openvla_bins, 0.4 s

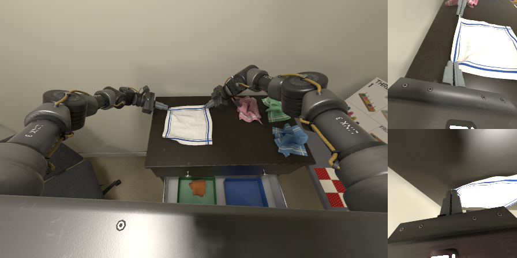R 82 -131 833, -56 34 76, 2 92 -39, 2. L -160 -122 837, 85 19 49, 2 92 -40, 2. Base. Camera 1052, 0 -54 -84

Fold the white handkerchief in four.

128 129 125 127 127 128 0 128 128 125 127 128 128 0 128 128 128
